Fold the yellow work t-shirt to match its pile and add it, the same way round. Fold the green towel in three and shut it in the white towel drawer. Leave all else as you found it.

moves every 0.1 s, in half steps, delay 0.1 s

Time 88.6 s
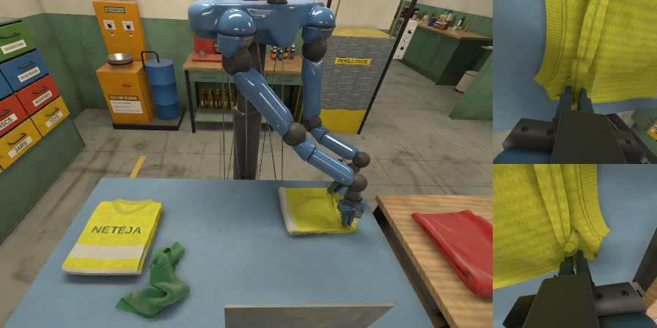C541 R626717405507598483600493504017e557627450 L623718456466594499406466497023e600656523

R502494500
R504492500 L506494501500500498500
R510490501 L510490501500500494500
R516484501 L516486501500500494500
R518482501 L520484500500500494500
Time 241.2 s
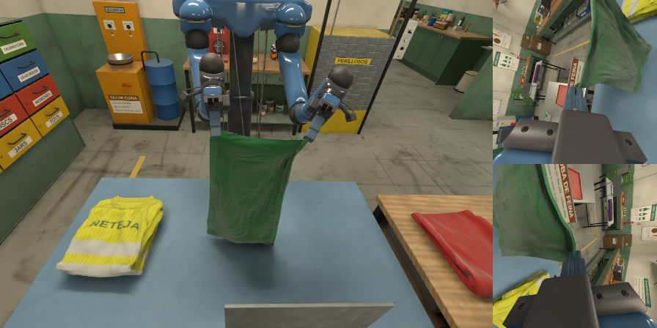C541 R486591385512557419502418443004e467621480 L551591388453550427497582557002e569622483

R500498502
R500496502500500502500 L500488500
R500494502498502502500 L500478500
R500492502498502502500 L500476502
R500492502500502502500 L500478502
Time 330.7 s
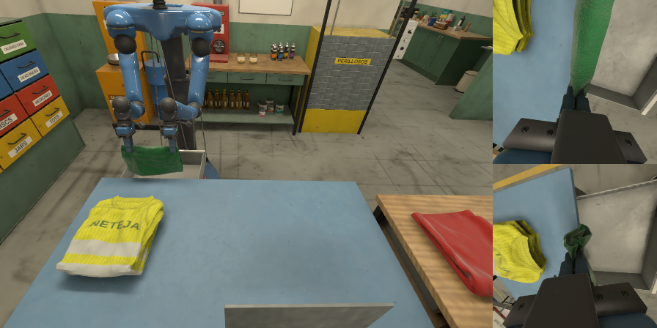C541 R364685484501596473496527596008e346668567 L418685487501596473496527596008e432668571

R499542510504500500500 L499542508504500502500
R499542510 L501542508504500502500
R500542506502500502500 L500542506504500500500
R500544506504500502500 L500544506504500500500
R500544506504500500500 L499544506504500502500
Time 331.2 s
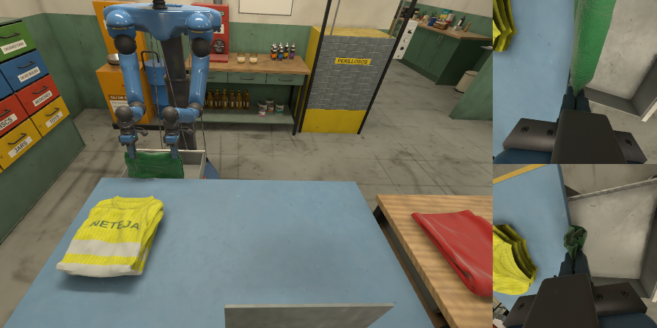C541 R364697487501597477496523597008e345670572 L417697489501597477496523597008e433670575

R498542504504500500500 L500542506
R498544504 L500542504502500500500
R500546504 L500546502
R500546502502500500500 L500546502502500500500
R500544502 L500544504502500500500
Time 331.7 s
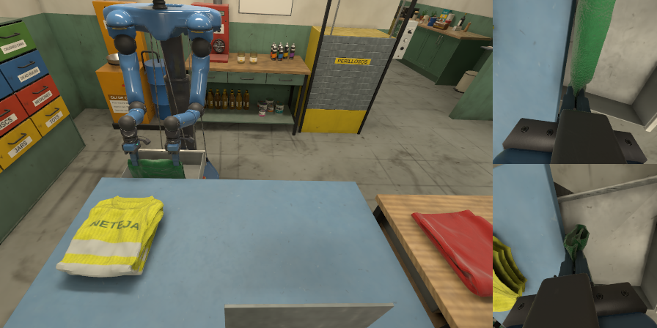C541 R364710488500598480496520598008e345672575 L417710490501598480496520598008e434672578

R500542502502500500500 L500544502502500500500
R500542504502500500500 L500542502502500500500
R498540504502500500500 L500538504504500500500
R499536508504500500500 L499538510
R499534512 L499536514504500500500
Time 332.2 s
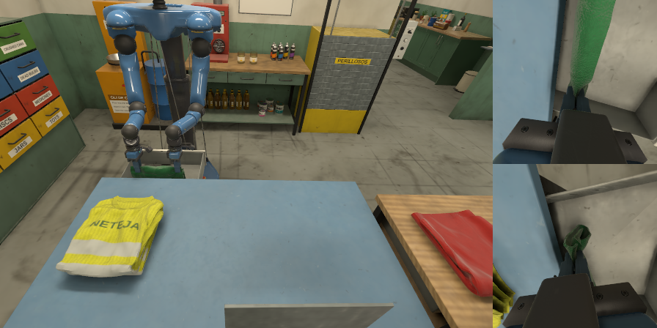C541 R364722488500598482496518598008e344673576 L417722491501598482496518598008e434672579

R499532518504500500500 L499532518504500500500
R500528522504500500500 L500526522504500502500
R500522526504500500500 L500522526504500502500
R500518528 L500518528
R499516532 L499516532
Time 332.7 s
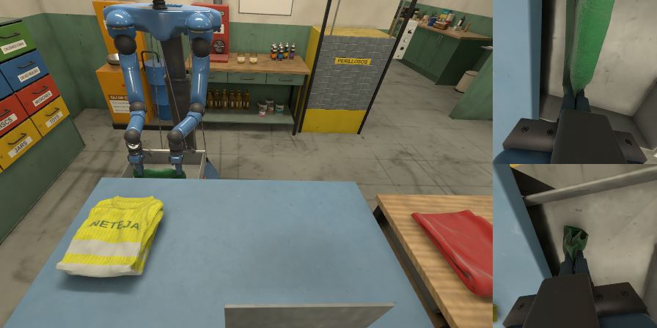C541 R364731493501599486496514599008e343674579 L417731496500599485496515599008e434674583

R499516534 L499516534
R499516536 L499516536
R499516536 L499516536
R499518536 L499518534
R499522534 L499522534
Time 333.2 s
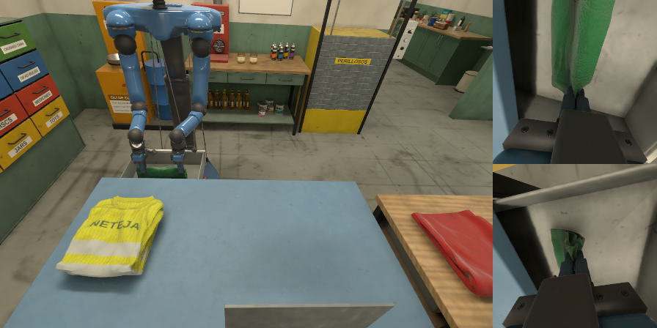C541 R363735503501599486496514599008e342677588 L417736505500599486496514599008e436677592

R497526534 L499524534
R499526534 L499526534
R499524532 L499526532
R498524528 L498526530
R500524524 L500524526
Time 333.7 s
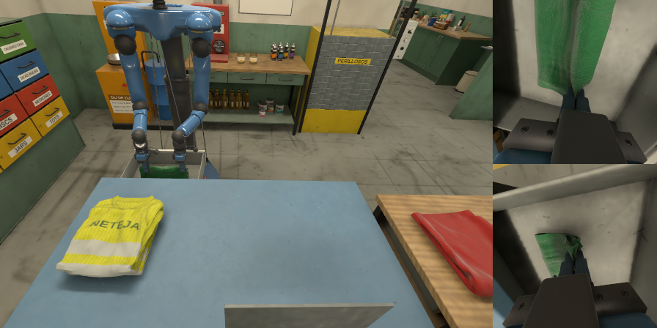C541 R363742512501599486496514599008e340680597 L417743515500599486496514599008e437680600

R500524522 L500524522
R500524520 L500522520
R498524520 L500522520
R497520518 L499522518
R499520516 L499520514
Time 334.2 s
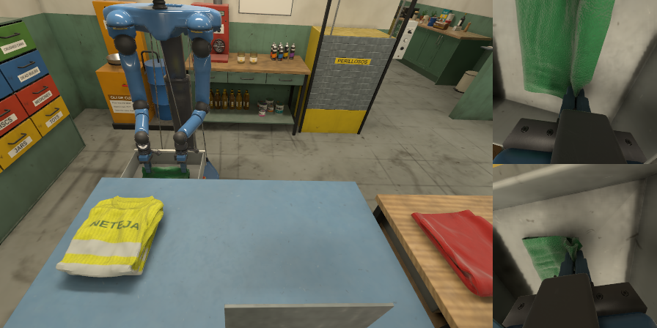C541 R363749518501599486496514599008e338681602 L416749521500599486496514599008e439681606

R501522514 L499520514
R501518510 L501520512
R500510506 L500512506
hold
hold
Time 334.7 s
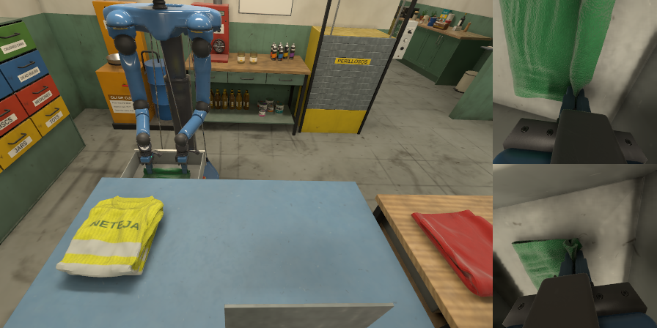C541 R363754521501599486496514599008e338681604 L416754524500599486496514599008e439681608

hold
hold
hold
R500500498
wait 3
R500504502504500502500 L500506502504500500500
R500508504506502501500 L500510504508500499500
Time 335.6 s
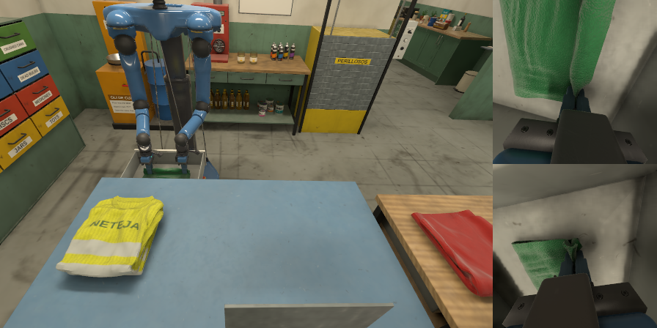C541 R363754521501599486496514599008e338681604 L416754524500599486496514599008e439681608

R500508504508502499500 L500508504510502499500
R498508504508500499510 L500508504508502499510
R498504504506500500507 L500508504506500500508
hold
R500502502504500502500 L500504500504500500500
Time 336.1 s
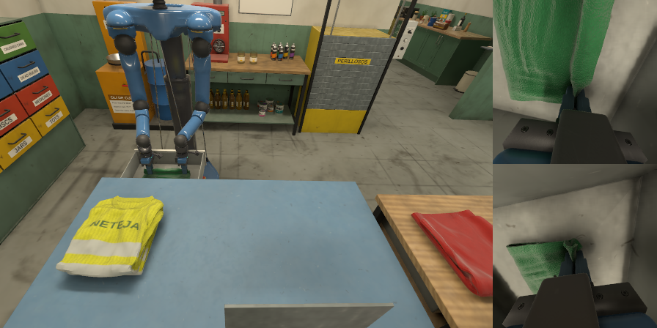C541 R363756522500600491497509600008e339680602 L416756525501600491497509600016e438680605

R500502502504500502514 L500500500504500500512
R500500502504500500500 L500500504504500500500
R500500504504500500500 L500502506504500500500
R500500506504500500500 L501502508504500502500
R499500508504500500529 L499500508504500502529
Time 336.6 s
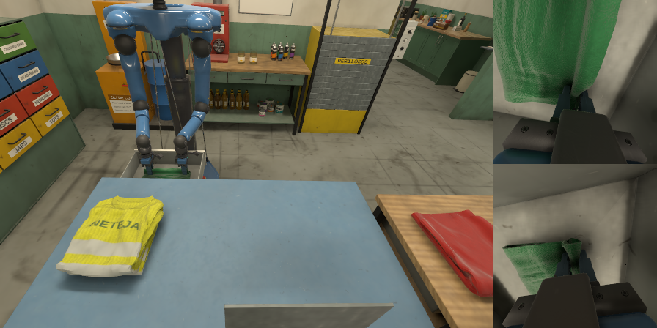C541 R363756523500600495497505600027e339680600 L416756526501600495497505600027e438680604

R499500510506500500500 L499500510506500500500
R499500510506500501500 L501500510506500500500
R501500508506500501500 L501500508506500500500
R501500510506500500500 L501500510506500500500
R501498510506500500500 L499500510508500501500
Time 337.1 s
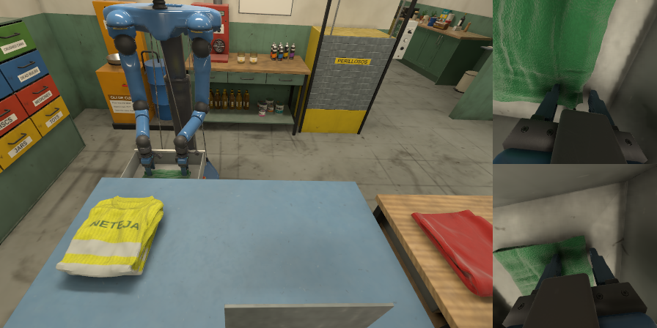C541 R363756525499600500496500600056e339680600 L416756528501600500497500600056e438680603

R499500508506500500500 L499500508
L500500504504500500500
R500500502
hold
hold
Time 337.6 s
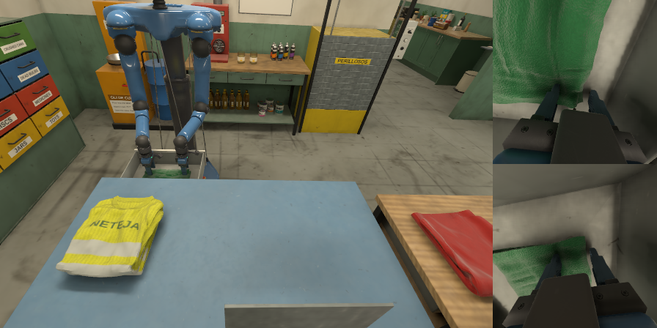C541 R363756527500600503496497600056e339680600 L416756529500600504497496600056e438680602

hold
R500486498 L500488500498500500500
R500472496498500500500 L500474498496500500500
R500466496496500500500 L500468498496500500500
R500466498496500500500 L500466498496500500500
R500466498496500500500 L500464498496498500500
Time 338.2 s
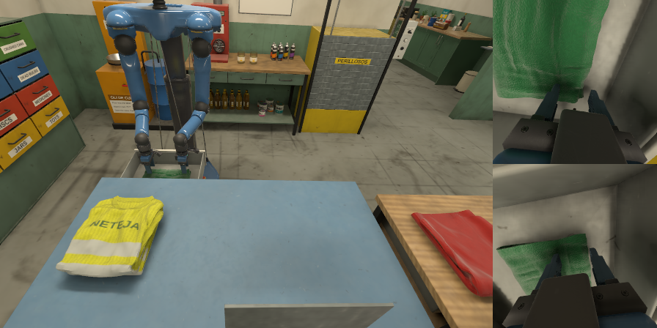C541 R363751526500600502496498600056e339680601 L416751529500600501497499600056e438680604

R500466498494500500500 L500464498496498500500
R500464500 L500464498496500500500
R500464500496500500500 L500462498496500500500
R502464500494500499500 L500462500494500500500
R502462502494500499500 L500460502492500499500
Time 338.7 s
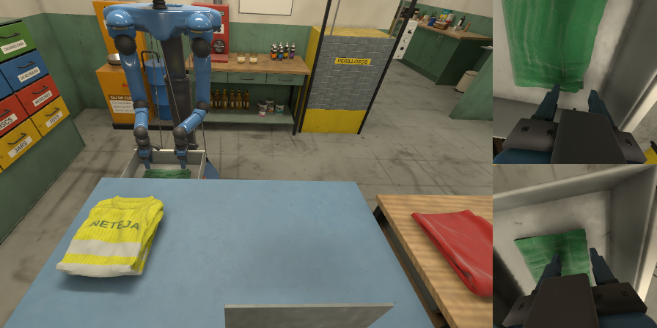C541 R362741526500600497496503600056e338681604 L416741529500600497496503600056e439681607

R500460506494500500500 L502458504494500499500
R501462510492500501500 L502458504494500500500
R503462514492500501500 L503458508492500501500
R505460514494500500500 L505456510492500499500
R503460518494500499500 L505454510494500499500
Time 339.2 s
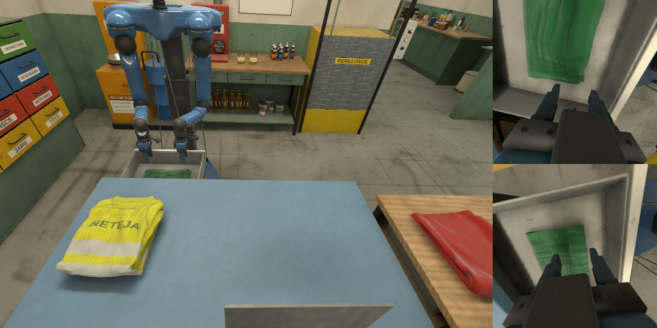C541 R363730528500599490497510599056e337681609 L417729530500599490496510599056e440681612

R504458520492500499500 L505454512494500500500
R504458520494500500500 L505454512494500500500
R504462520494500500500 L505456512494500499500
R503476514 L503472508
hold
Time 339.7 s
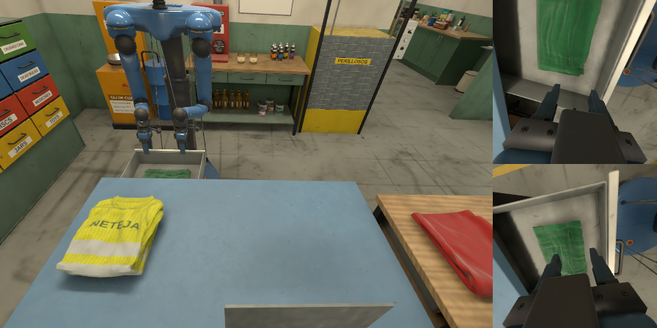C541 R364719533500599483497517599056e335682614 L418717533501599483496517599056e441681616

hold
hold
hold
R504500522498500500460 L506498503498500500538
R506502544496500500460 L511494507
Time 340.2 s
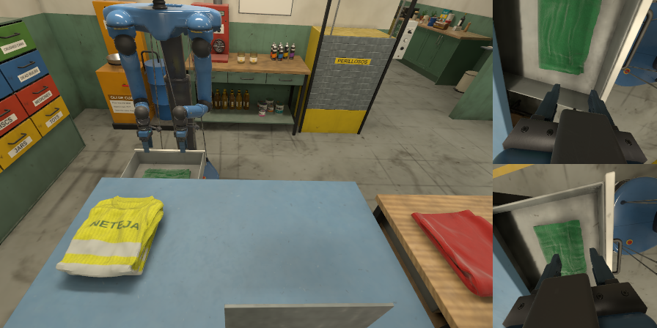C541 R364718534500599483497517599056e334682615 L418715533501599483496517599056e441681616

R506504550494498499460 L513492509
R508506548494498499460 L515494509
R508508544496500500467 L517494509
R507510540496500500500 L519494510
R507512536496500498500 L519494510
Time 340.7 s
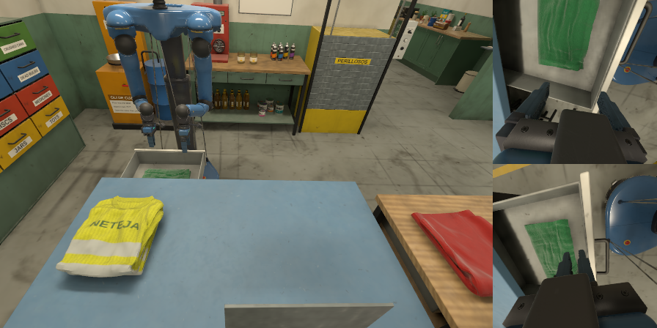C541 R366720547501598478496522598016e326680628 L422714536501598482496518598094e443682619

R507514534496500498500 L521494510
R507516532494500499500 L525492510498500500500
R508520527492500501500 L527492512
R508526525490500501500 L529492514496500500500
R508532523490500499500 L531492513
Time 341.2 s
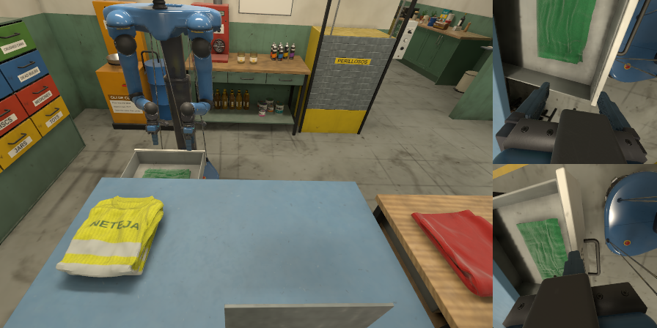C541 R368724555501596473496527596000e320678634 L428712538500598481496519598094e443681623

R505534518492500499500 L531492511498500498500
R505532512492500499500 L527494510498500498500
R504530506492500499500 L523494508498500500500
R504530504494500500500 L521494506
R504530502494500500500 L517496507
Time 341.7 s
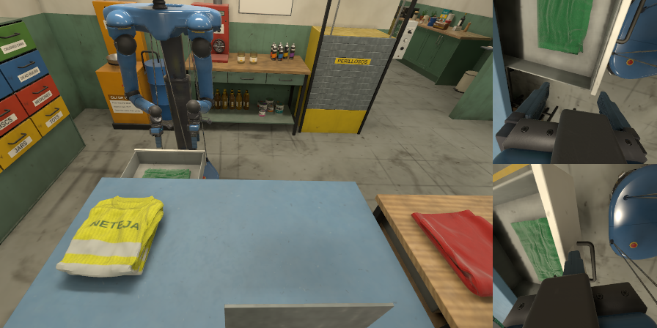C541 R370733559502594465496535594000e312676636 L436710541500598479496521598094e443681628

R506530500494500499500 L514496505
R504530500494500499500 L514496503
R502528500494498500500 L512496503
R502516500
R502504500
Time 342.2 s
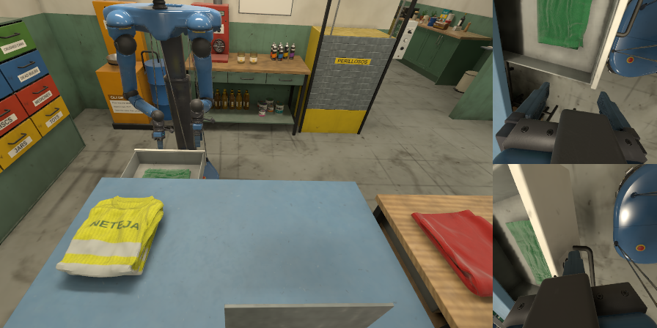C541 R371742559501591459496541591000e310676635 L440709543500598479496521598094e443681630

R500500500
hold
hold
R500498496498502498500
R499498492
R499500490498500500500
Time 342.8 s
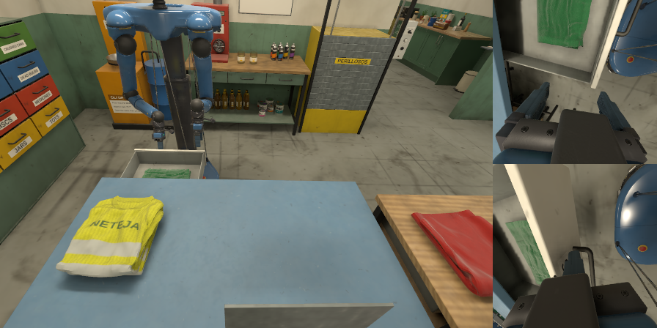C541 R371742559502591458497542591000e310676635 L440709543500598479496521598094e443681630

R501500488496500500500
R501498484
R501498482496500500500
R501500482496500500500
R500500474494500500500
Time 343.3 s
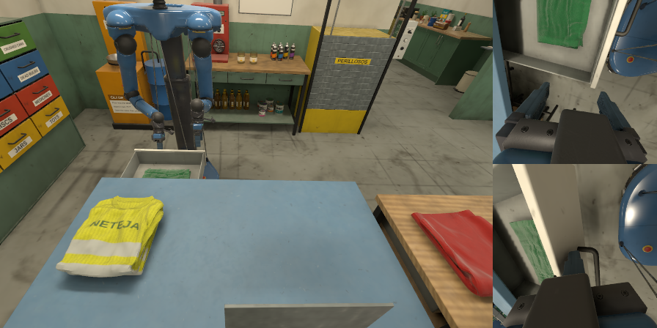C541 R371742556502590456497544590000e312676635 L440709543500598479496521598094e443681630

R499500468492500499500
R501500464490500499500 L500502496
R501500460488500501500
R500498456488500499500
R500498452488500499500
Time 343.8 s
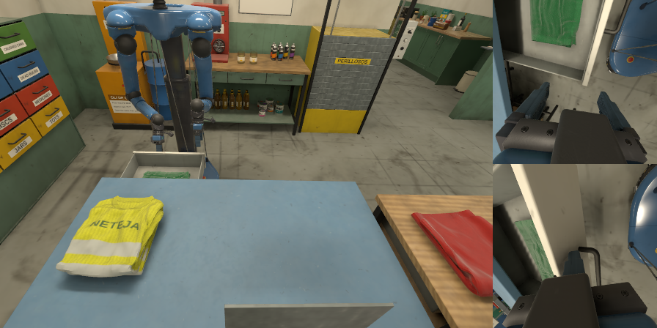C541 R371742547502586450498550586000e316677634 L440709543500598479496521598094e443681630

R500498448488500501500
R500498446488500501500
R501498444488500501500
R501498442486498501500
R501498440486498499500
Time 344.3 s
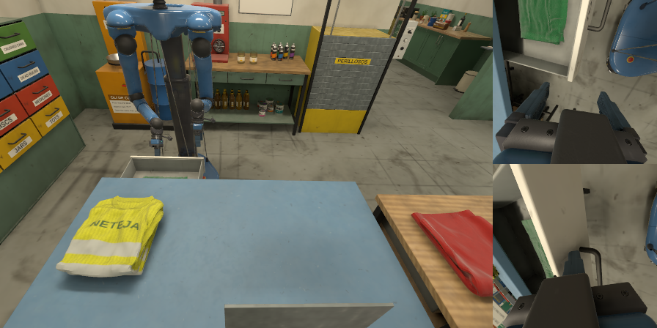C541 R371742536502582443498557582000e321679631 L440709543500598479496521598094e443681630

R501498440488500499500
R501498440488500499500
R501496440488500501500
R501496442488500501500
R501496442486500499500
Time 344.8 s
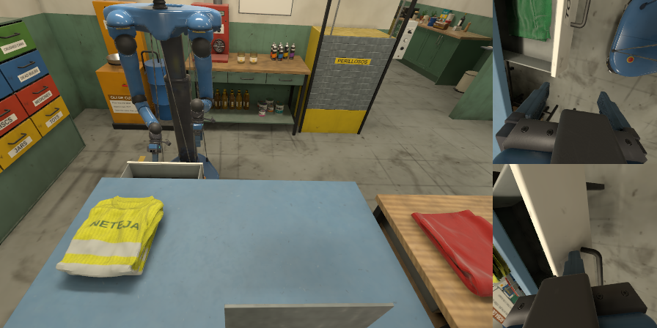C541 R372742523502577436498564577000e327680626 L440709543500598479496521598094e443681630

R501496444486498499500
R501496444488498501500
R501496444490500501500
R501496444490500499500
R501496442490500499500
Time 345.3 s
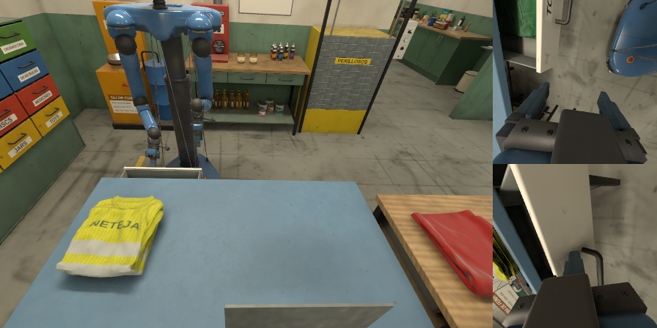C541 R372742510502571429498571571000e332681619 L440709543500598479496521598094e443681630

R501496442490500501500
R501496442490500501500
R501496444490500499500
R502494448490498499500
R502494454490498501500
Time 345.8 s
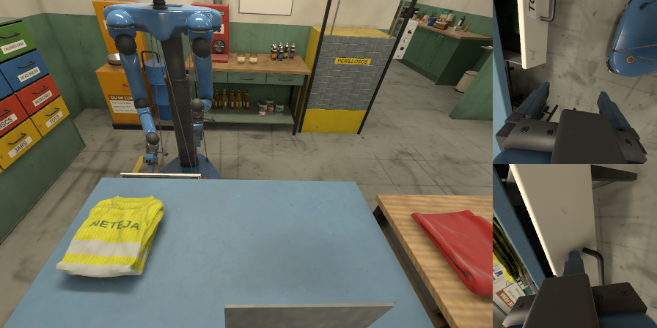C541 R372742497503566425499575566000e336681611 L440709543500598479496521598094e443681630

R502494456490500501500
R503494462492500499500
R501494464494500499500
R501494468494500500500
R502494470494498500500
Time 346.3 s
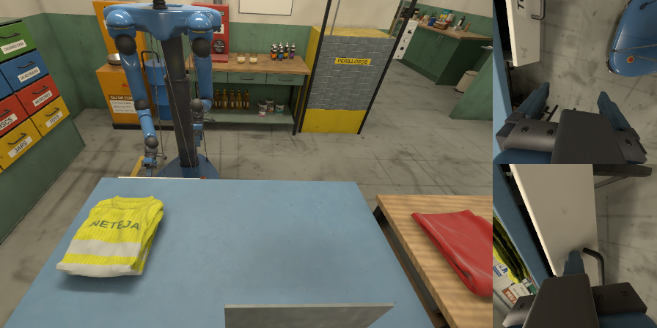C541 R372742489503562422499578562000e339681604 L440709543500598479496521598094e443681630

R502494470
R502494472494500500500
R502494476
R502494480
R501494484496498498500
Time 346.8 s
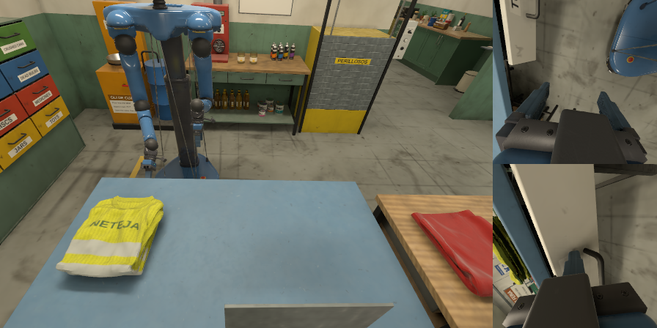C541 R372742485502560420499580560000e341680600 L440709543500598479496521598094e443681630

hold
hold
hold
R501494486
R503494482
R502494480
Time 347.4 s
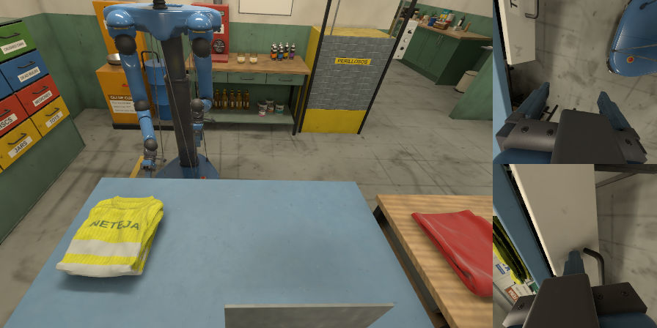C541 R372742484503560420499580560000e341680600 L440709543500598479496521598094e443681630

R502494480
R502494478
R502494480
R502494480
R502494480
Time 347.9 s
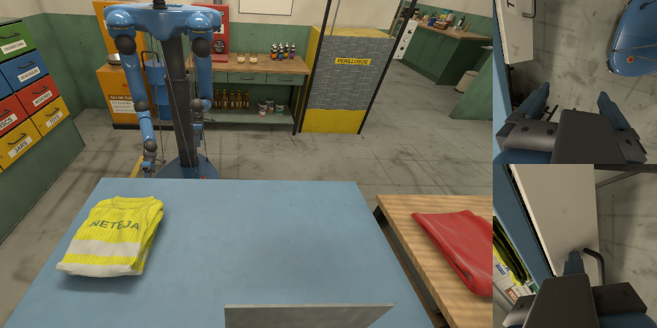C541 R372742481503560420499580560000e342680597 L440709543500598479496521598094e443681630

R502494480
R502494480
R502494480
R502494480
R502494480
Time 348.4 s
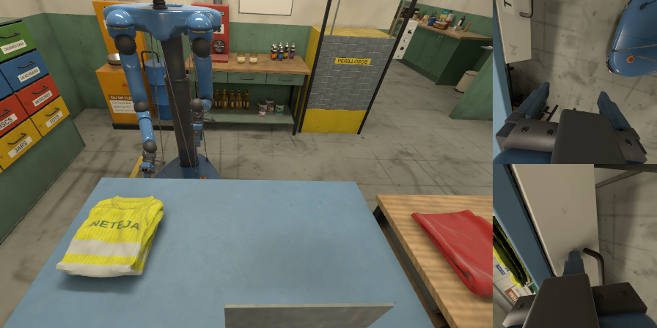C541 R372742479503560420499580560000e342679595 L440709543500598479496521598094e443681630

R503494482
R503494484
R503494484
R503494482
R503494482
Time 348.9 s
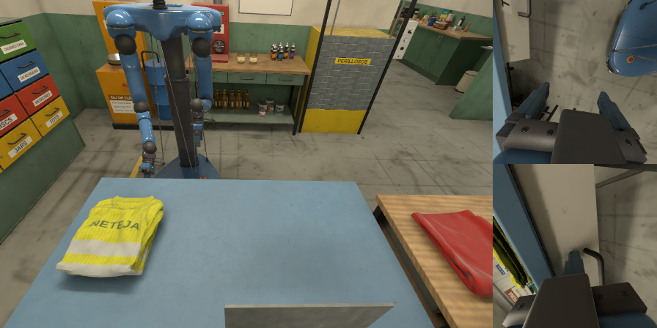C541 R372742477503560420499580560000e343679593 L440709543500598479496521598094e443681630

R503494484
R503494484
R503494484
R503494482
R502494480
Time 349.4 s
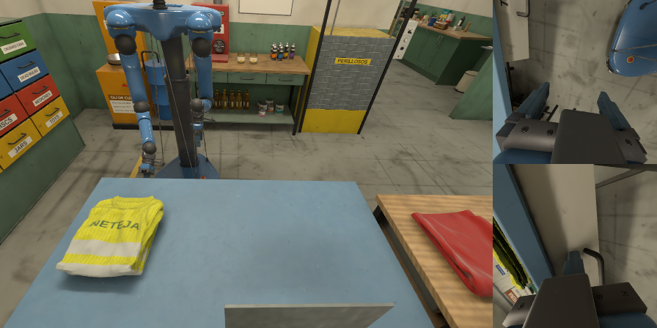C541 R372742476503560420499580560000e343678592 L440709543500598479496521598094e443681630

R502494478
R504494474
R500502498500500500500
hold
hold
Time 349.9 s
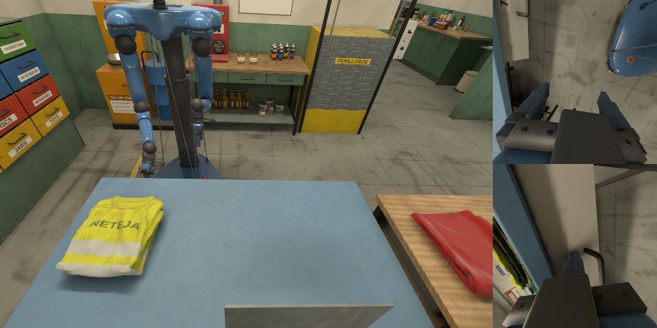C541 R372743476503560420499580560000e343678592 L440709543500598479496521598094e443681630

hold
hold
hold
R500496506502498500500
R499488516504498500500
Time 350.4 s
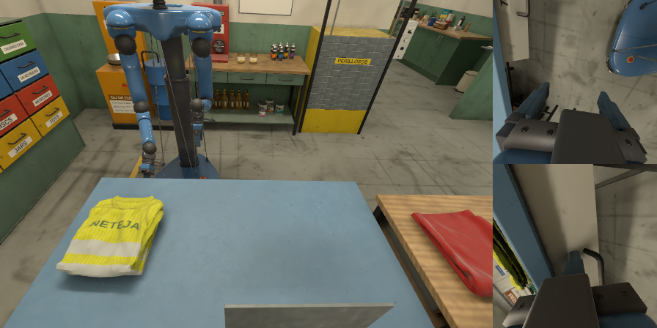C541 R372742476503560420499580560000e343678592 L440709543500598479496521598094e443681630

R496484526504500502500
R496480530504500502500
R497480532504498502500
R495478531506498501540
R491478533510500501540
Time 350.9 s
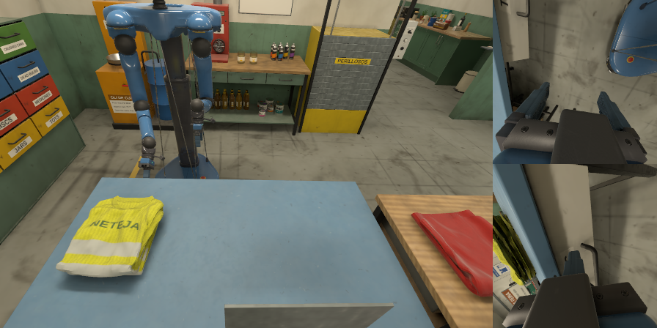C541 R371738484503564423497577564000e341680599 L440709543500598479496521598094e443681630

R487476539514500501540
R484472544516500499540
R478470548516500499540
R476468550518500501540
R476468550518500503540
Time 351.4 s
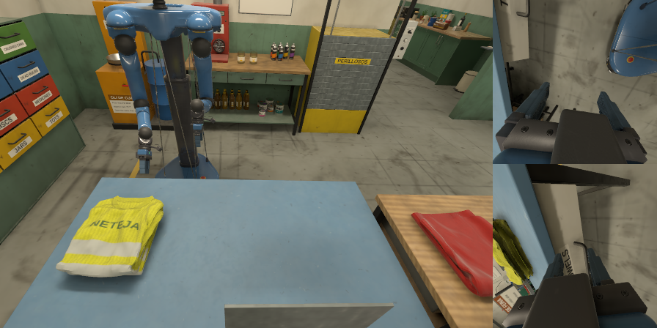C541 R367730495503574433497567574055e337681609 L440709543500598479496521598094e443681630

R474466546516500501532
R476468546516500501500
R480468544518500501500
R479468542518502501500
R479468538516502501500
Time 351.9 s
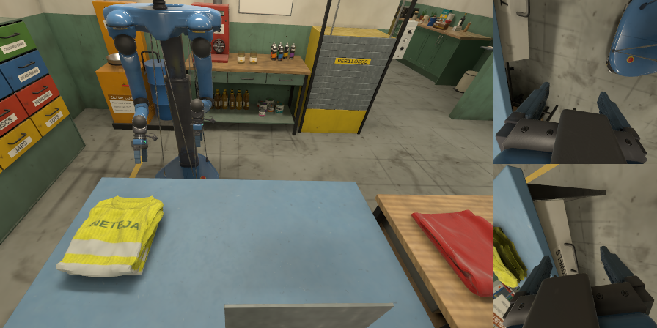C541 R360720510503585447497553585094e334681616 L440709543500598479496521598094e443681630

R481468538516500503500
R481466538518500503500
R481466538518500501500
R483466536516500501500
R485470531516502501500
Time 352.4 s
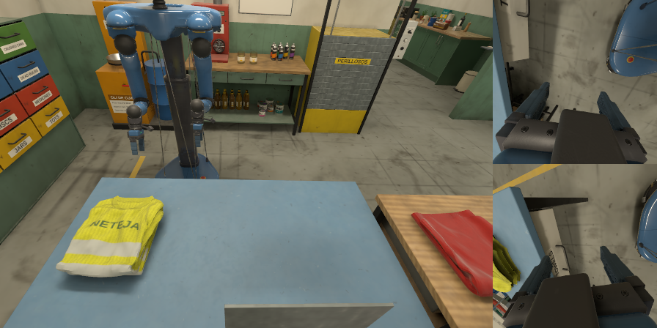C541 R355711519502592460496540592094e334681617 L440709543500598479496521598094e443681630

R490480519
R497494506504500500500
R500500500
hold
hold
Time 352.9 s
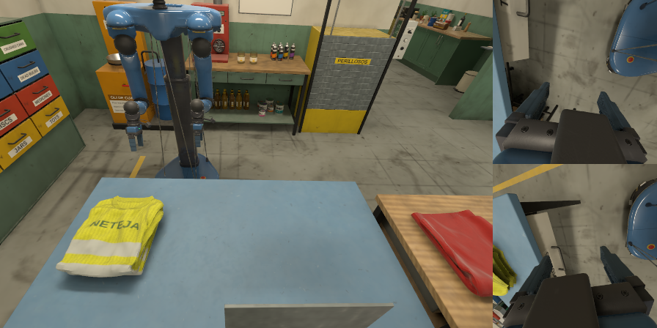C541 R353708523502594466496534594094e334682615 L440709543500598479496521598094e443681630

hold
hold
hold
hold
hold
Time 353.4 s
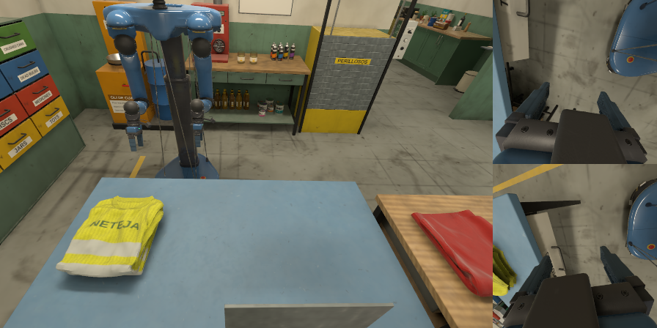C541 R353708523502594466497534594094e334682615 L440709543500598479496521598094e443681630

hold
